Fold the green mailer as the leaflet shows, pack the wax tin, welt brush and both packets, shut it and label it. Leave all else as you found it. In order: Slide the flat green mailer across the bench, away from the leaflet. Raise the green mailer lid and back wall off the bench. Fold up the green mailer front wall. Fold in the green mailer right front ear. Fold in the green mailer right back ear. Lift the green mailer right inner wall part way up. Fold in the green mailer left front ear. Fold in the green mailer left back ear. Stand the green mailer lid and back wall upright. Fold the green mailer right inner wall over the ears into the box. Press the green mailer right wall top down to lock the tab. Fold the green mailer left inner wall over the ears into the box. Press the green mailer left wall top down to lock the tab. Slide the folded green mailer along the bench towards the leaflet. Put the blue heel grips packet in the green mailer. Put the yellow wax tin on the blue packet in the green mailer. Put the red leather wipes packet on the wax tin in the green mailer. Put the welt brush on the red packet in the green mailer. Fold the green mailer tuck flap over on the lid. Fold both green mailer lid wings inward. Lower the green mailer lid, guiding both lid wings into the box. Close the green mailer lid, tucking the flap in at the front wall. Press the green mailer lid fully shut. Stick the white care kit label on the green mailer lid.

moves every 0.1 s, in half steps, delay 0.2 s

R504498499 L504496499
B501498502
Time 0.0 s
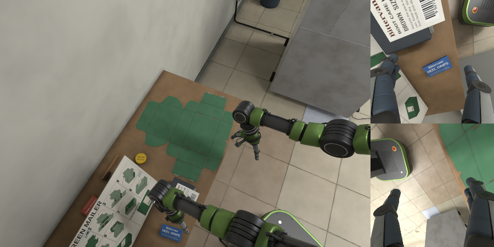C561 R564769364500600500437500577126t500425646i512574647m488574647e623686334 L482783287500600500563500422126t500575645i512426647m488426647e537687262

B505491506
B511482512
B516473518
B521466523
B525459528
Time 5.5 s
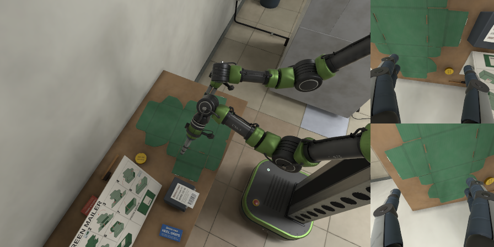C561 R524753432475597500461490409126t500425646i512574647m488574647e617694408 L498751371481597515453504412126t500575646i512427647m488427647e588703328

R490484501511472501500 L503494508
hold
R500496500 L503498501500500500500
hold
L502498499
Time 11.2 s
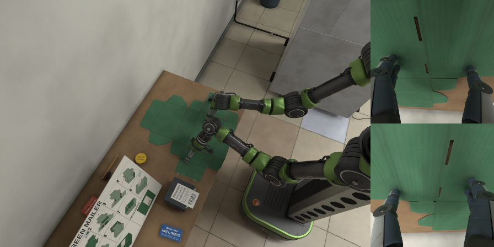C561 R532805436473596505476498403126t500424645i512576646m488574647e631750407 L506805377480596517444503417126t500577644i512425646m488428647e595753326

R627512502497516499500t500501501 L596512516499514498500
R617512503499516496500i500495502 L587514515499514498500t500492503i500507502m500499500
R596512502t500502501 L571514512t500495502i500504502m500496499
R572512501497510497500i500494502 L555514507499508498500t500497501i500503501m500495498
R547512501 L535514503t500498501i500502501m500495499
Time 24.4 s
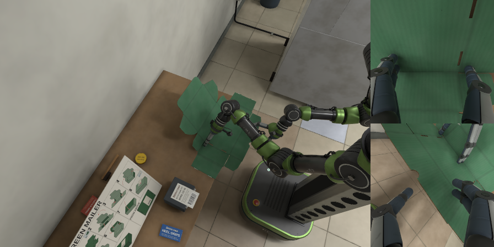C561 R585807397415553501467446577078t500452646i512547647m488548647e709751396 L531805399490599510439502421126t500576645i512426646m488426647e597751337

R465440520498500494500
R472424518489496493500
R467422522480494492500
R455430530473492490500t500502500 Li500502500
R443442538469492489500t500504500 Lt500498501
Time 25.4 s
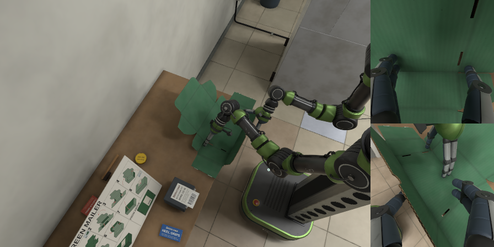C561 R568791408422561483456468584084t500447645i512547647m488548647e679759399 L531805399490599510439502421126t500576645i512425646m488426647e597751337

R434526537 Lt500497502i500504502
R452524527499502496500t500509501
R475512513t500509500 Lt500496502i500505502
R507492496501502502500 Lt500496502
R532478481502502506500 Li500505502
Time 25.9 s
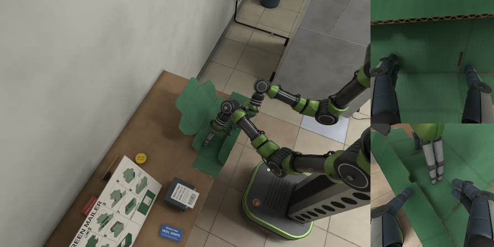C561 R556794415426564479454474585080t500450645i512547647m488548647e666759405 L531805399490599510439501420126t500576645i512425646m488426647e597750337

R554474467505502509500t500509501 Li500506502
R568480458508504510500 Lt500495502
R577494451516506511500t500503501
R580506454522506514500t500499500 Li500507503
R586502480520506510500t500498500
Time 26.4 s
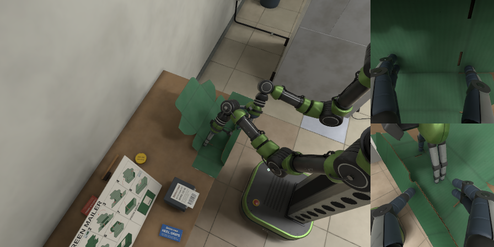C561 R564791411423561481456471585072t500458646i512547647m488548647e679759399 L531805399490599510440501420126t500576645i512424646m488426647e597751337

R585492508t500495500
R565488518t500495500 Lt500495502i500508504
Rt500495500
R515496506 Li500509503
L503520497t500494502
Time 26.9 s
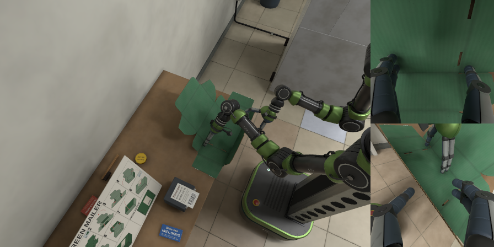C561 R580790409420558490460460583077t500453646i512547647m488548647e694756391 L531805399490599510439502420126t500576645i512424647m488426647e597751337

hold
Li500509503
R502502499503496501500 Li500510503
R509504508514478510500
R516508516530458520500 Li500510504
R520512523541442528500 Lt500493503
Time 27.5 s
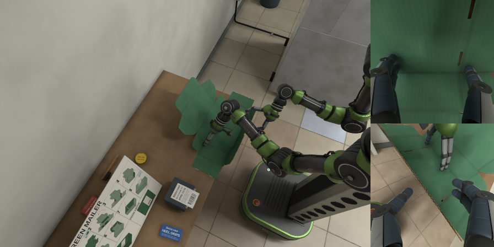C561 R580790409419558489460459582079t500451646i512547647m488548647e694756391 L531805399490599510439502420126t500576645i512425646m488426647e597750337

R523512526547434533500 Li500511504
R523512526547430535500
R525512525547430535500 Lt500492503
R523510526547428535500 Li500512504
R523510526546428535500
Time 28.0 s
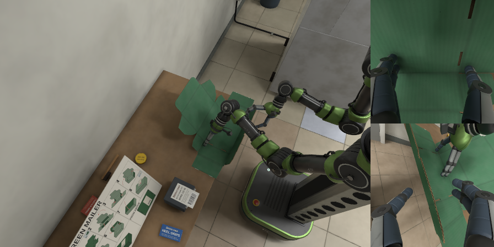C561 R584791414417547471445431547079t500451646i512547647m488548647e691756389 L531805399490599510439502420126t500576645i512425646m488426647e597750337

R523508526546428535500
R522508527544428538500 Lt500492504
R522508527542428539500 Li500513505
R520508527540428539500 Lt500491504
R518506523538432538500
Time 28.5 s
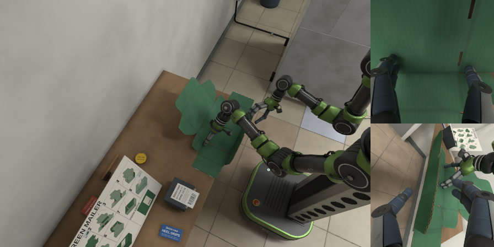C561 R589793418427540445455411497079t500451646i512547647m488548647e684758391 L531805399490599510439502420126t500576645i512425646m488426647e597750337

R516506522535438535500
R512504517529450530500 Lt500491503i500513504
R504500518522460522500 Li500514504
R475488534513474515500 Lt500491503
R441474551
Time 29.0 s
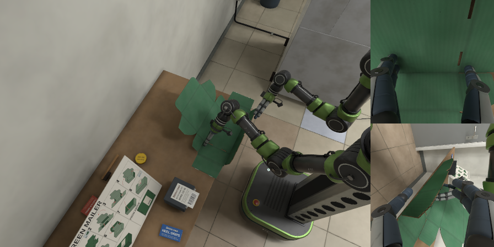C561 R593794423445539426486409462079t500451646i512547647m488548647e679758394 L531805399490599510439501420126t500576645i512425646m488426647e597750337

R412468546
R398468523 Li500515505
R399474487 Lt500490504
R408480457t500500499
R425490428
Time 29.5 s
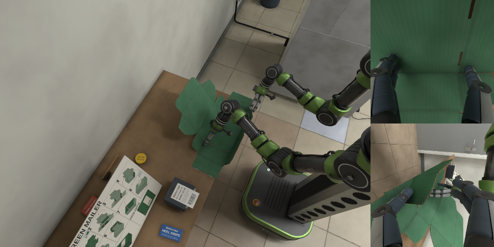C561 R580790429449540423494410457079t500451646i512547647m488548647e668759406 L531805399490599510439502420126t500576645i512425646m488426647e597750337

R448500408
R479510399 Lt500489504i500516506
R505518401
R516516427
R511508465 Li500517505
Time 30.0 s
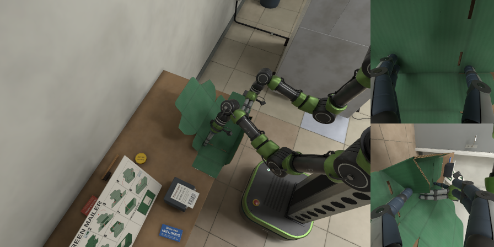C561 R568789415449540424494410457079t500451645i512547647m488548647e669759404 L531805399490599510439502420126t500576645i512425646m488426647e597750337

R499494523
R494486576500500500500t500501501
R513486608
R535492617
R534500620 Li500518505
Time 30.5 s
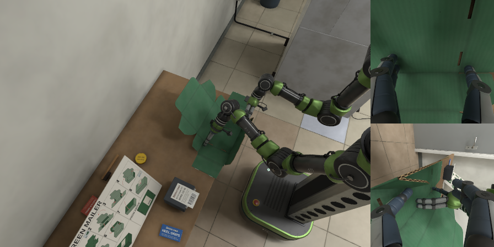C561 R570789417449540424494410457079t500452646i512547647m488548647e668759405 L531805399490599510439502420126t500575645i512425646m488426647e597750337

R511504621
R478508623 Lt500489504
R450508622 Li500518505
R427510615
R409510606
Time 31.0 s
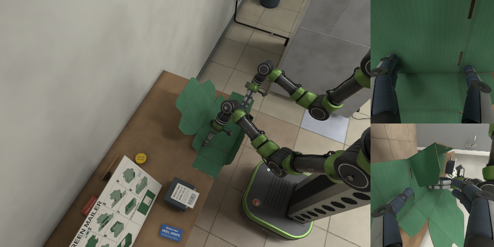C561 R572789439449539423494410457078t500452646i512547647m488548647e658757416 L531805399490599510439502420126t500576645i512425646m488426647e597750337

R396512592 Lt500488504i500519506
R387514573
R393514521
R412510470
R466492442
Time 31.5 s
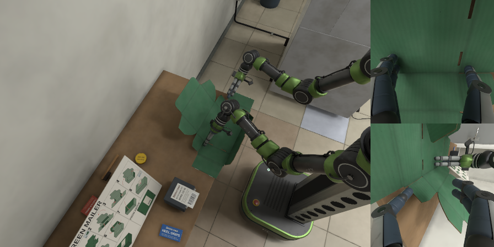C561 R551792458450539423494410458078t500452646i512547647m488548647e640748434 L531805399490599510439502420126t500575645i512425646m488426647e597751337

R520472439 Li500520505
R550460435
R554458423
R537466408 Li500520506
R512474397 Li500520506
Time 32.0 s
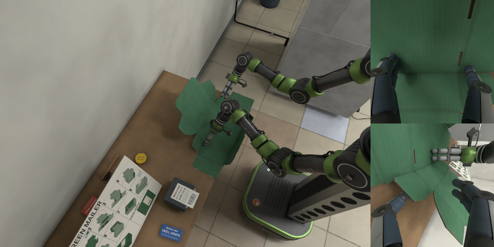C561 R550789448449540424494410456079t500451646i512547647m488548647e644752426 L531805399490599510439502420126t500576645i512425646m488426647e597751337

R480488397t500500499 Lt500487505
R454504406 Li500521506
R431522426
R421534446
R437530468
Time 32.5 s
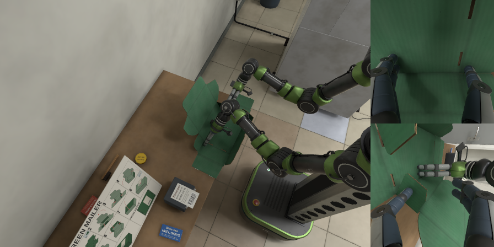C561 R548786428449540424494410457079t500451645i512547647m488548647e648755418 L531805399490599510439502420126t500575645i512425646m488426647e597750337

R468518485
R516492511
R556474534t500500501 Li500522507
R573472562
R572480583
